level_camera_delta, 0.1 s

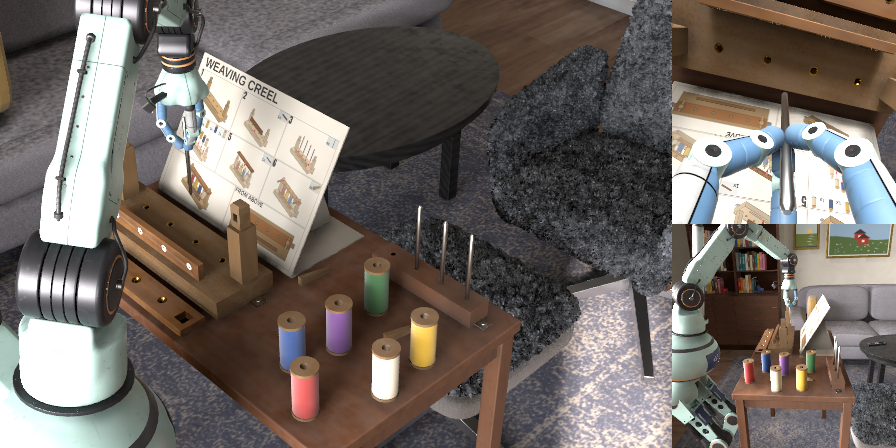R -275 992 1659, 0 100 0, -45 0 89, 3, tips 0 -8 147, 9 4 147, -9 5 147. Base. Camera 1229, 0 58 82, 100 0 0

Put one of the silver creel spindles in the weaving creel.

R457501531501497500497t500505497i486496492m514495492 B500500500
